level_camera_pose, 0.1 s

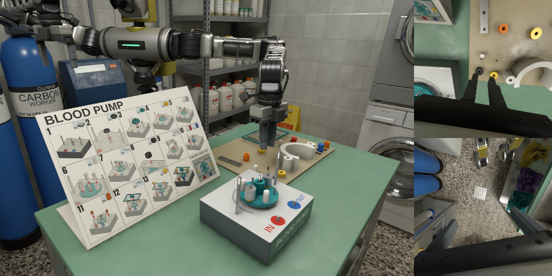R -505 126 918, 0 100 0, 96 0 -29, 110. L 183 321 699, 4 100 -6, 81 0 59, 22. Base. Camera 440, 0 40 92, 100 -1 0
R374532480500600500596500471110 L546580425504600494581500559022 B500500500

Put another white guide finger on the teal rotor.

R374531480500600500596500471110 L551583436505600493581500559022
